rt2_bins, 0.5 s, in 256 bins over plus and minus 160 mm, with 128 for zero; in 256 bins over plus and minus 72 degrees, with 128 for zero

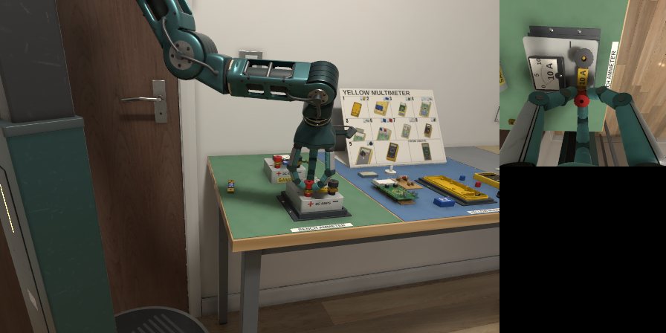R 317 -360 84, 0 0 -100, -92 -40 0, 19, tips 0 -19 152, 14 8 152, -16 9 152. Base. Camera -276 -637 352, 74 58 -34, 62 -78 3

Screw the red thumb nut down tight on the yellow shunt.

0 128 128 129 128 128 32 222 128 119 132 139 133 134 116 135 133 128 128 128
